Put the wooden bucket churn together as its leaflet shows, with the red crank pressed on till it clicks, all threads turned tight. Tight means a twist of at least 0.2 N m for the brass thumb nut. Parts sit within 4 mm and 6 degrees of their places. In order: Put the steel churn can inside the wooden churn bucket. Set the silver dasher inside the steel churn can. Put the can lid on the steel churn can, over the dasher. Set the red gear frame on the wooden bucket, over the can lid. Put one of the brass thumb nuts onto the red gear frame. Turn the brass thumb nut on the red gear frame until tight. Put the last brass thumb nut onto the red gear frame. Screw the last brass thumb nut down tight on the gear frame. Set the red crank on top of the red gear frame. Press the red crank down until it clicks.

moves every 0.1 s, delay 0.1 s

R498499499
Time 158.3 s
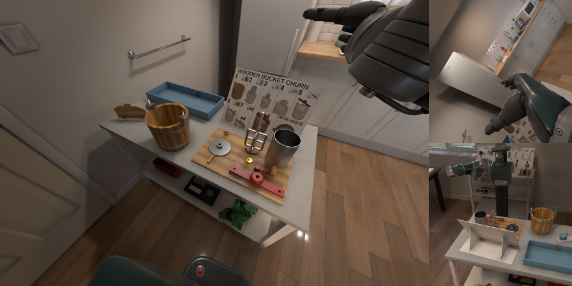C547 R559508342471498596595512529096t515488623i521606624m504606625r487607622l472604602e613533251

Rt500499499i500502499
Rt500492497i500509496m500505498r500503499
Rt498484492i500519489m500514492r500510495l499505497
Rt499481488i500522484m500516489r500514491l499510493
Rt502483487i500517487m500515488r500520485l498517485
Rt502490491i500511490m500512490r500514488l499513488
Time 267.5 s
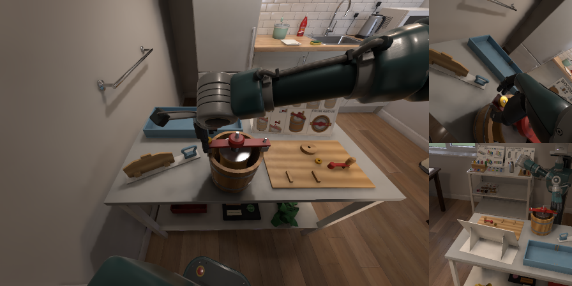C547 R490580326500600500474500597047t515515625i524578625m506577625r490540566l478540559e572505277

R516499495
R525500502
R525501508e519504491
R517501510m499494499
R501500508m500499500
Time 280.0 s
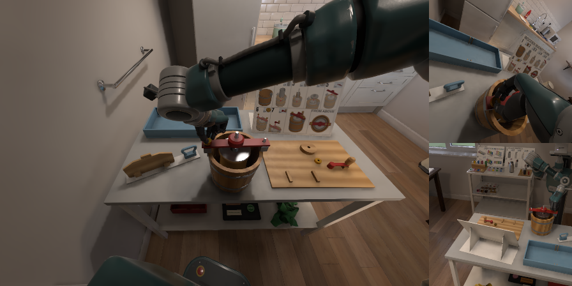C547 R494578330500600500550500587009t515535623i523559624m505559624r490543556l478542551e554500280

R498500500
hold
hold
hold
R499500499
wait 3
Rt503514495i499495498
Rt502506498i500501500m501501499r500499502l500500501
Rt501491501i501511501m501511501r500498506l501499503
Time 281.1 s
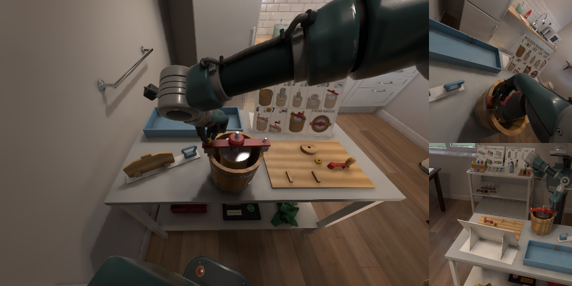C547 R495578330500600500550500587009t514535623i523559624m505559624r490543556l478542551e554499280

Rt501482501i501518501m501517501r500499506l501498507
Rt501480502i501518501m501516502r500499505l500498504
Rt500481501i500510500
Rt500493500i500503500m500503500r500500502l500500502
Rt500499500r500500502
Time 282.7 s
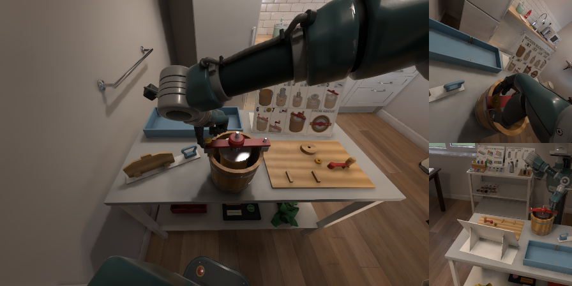C547 R494579330500600500546500589047t515516624i524578625m506577625r490540566l478539560e555500280

R498503500500482500500t500501500m500499500r500501500l500501500
R499501499500483500500t500505500i500497500m500497500l501500499
R499500499500483500500t500499500i499500500m500501500r500500501l501500500
R498501499500483500500m500501500
R499501500500483501500i500501500e517505497
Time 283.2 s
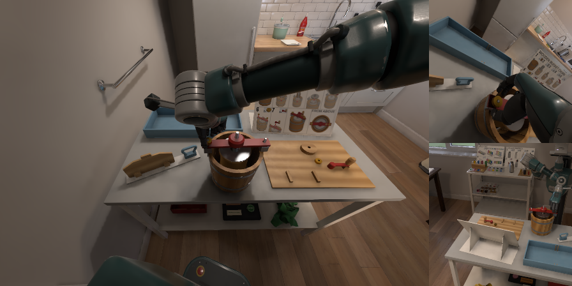C547 R494580330500600500516500599042t515519624i523576625m506576625r490540566l479539559e564503279

R499500500500483501500
R499500500500483500500
R498501499500483500500
R498500500500482500500
R498500500500484500500
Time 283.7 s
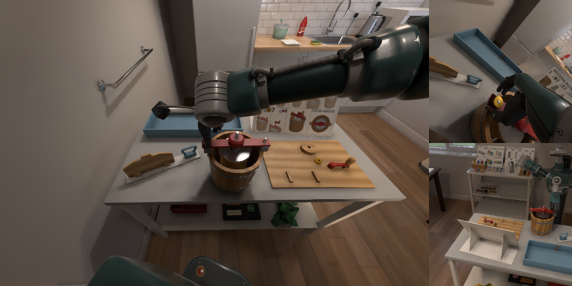C547 R494580330500600500487500599044t515518624i524576625m506577625r490540566l479539559e571506278

R499500500501490501500
R499500499
hold
hold
hold
hold
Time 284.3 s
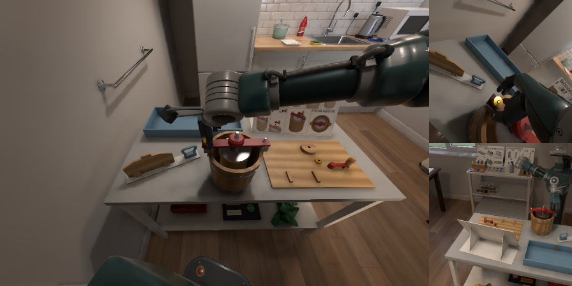C547 R494580330500600501474499597044t515518624i524576625m506577625r490540566l479539559e575509278

R499498498
R500496498
hold
hold
hold
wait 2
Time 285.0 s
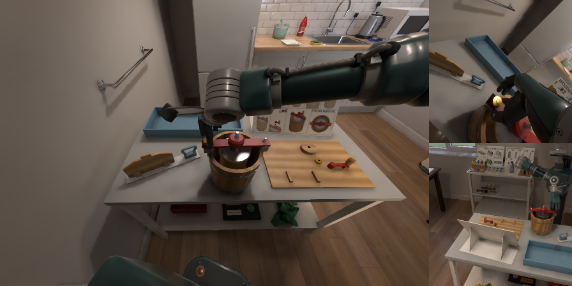C547 R494579330500600500475499597044t515518624i524576625m506577625r490540566l479539559e576508278

Rt500506500i500495500m500495500
Rt500511500i500489500m500489500
Rt500512500i500488500m500488500
Rt500511500i500489500m500489500
Rt500507498i499498499m500498499r500500499
Rt502521493i498493497m500494496r500500497l500500498
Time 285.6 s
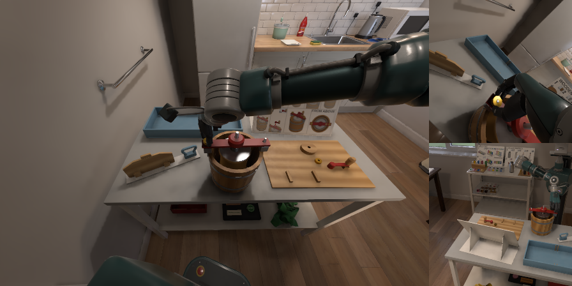C547 R494579330500600500474499597022t515527625i524564626m506564626r490540566l479539559e576508278

Rt504534484i498486494m499487492
Rt505536483i498484494m499486493r500500497l501500497
R499500501500504499500t505535484i498482494m499484494r500500497
R499502500499511499500m499485493r500500497l501501498e489492501
R499502500500516500500t505531484m499484493r500500497l500500498
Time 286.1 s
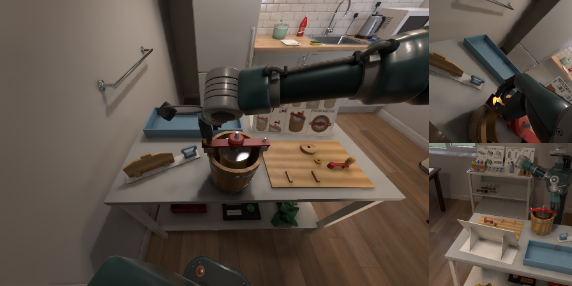C547 R494578330500600500481500598009t514536622i523558623m506562624r490540562l479540556e574507278

R500503499500518500500t506529485i498488495m500486493r500500497l500500498
R500503499500514499500t506526488i498491496m501488495l500500498
R500502499500507499500t506522491i498493497m500490496r500501497l500501498
Rt506519493i498495498m500491497l500501498
R500503499499501500500t506516494i498496499m500492497
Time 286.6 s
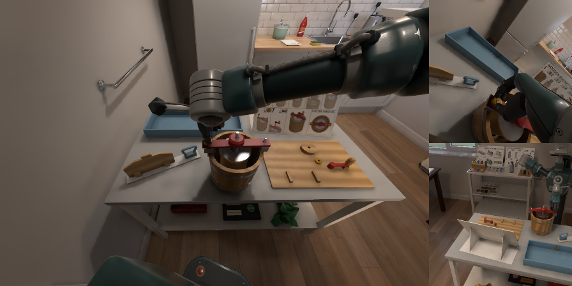C547 R494578330500600501499499600009t511536622i524558623m506562624r490541558l479540552e569504278

Rt506515495i499497499m500493498r500501499l500501499
Rt506514495l500501499
R499500500500500500500t506513495i499498499m500494497
Rr499501499
hold
Rr500501499
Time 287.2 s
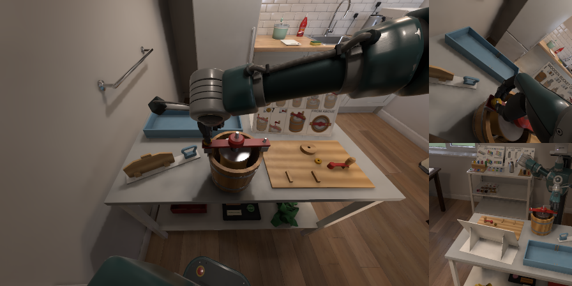C547 R494578330499600500500500600010t511535622i523558623m507562624r490542556l478542551e569504278

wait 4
Rt505513496m499494498
Rt505505498i500503500m499500499r500499502l500499501
Rt504491501i501513502m500509501r500499504l501498505
Rt504482502i501518502m500515501r500498508l501497506
Rt503480502i500516502l501499507
Rt501482502m500508501
Rt500494500r500500502
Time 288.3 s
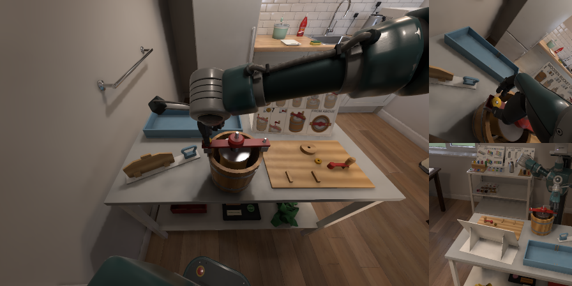C547 R494578330499600500500500600043t515518624i524576625m506576625r490540564l479539558e569504278

Rt499500500r500500502l500500501
Rt500502500
Rt500502500
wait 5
R500502498500493499500t500503500i500498500m500498500
R501504498500486499500t500508499i500496499m500496499r500500498l500500498
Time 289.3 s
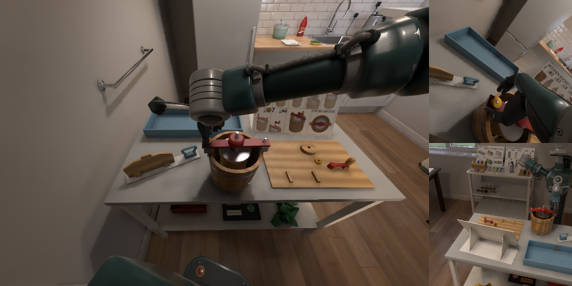C547 R494578330500600500499500600046t515516624i523577625m506577625r490540566l479539560e570505278

R501503498500483500500t500501500i500499500m500499500r499500500l501500500
R500502499500484501500m500501500l500500501
R499501499500490500500r500500501l500500501
hold
Rt500499500
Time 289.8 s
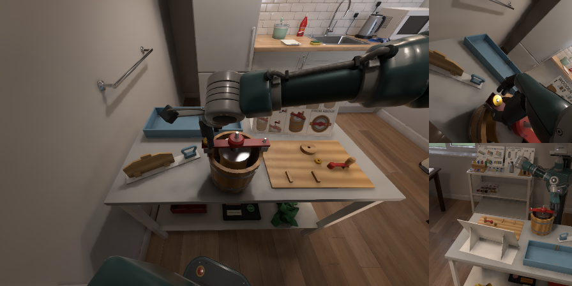C547 R494580330500600500475500597043t515518624i523576625m506576625r490540566l479539560e576509278

R499500499500500500500
hold
hold
hold
R498498500t500503500i500497500m500497500
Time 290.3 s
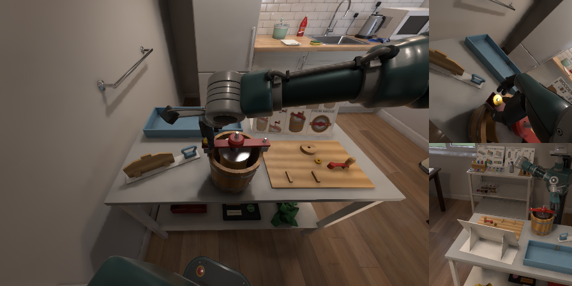C547 R494580330500600500475500597044t515518624i523576625m506576625r490540566l479539560e576509278

R498497500t500508500i500491500m500492500
Rt500512500i500488500m500488500
Rt500511500i500488500m500488500
Rt500509500i500494500m500495500
R499500499t500498500i500500499m500495500
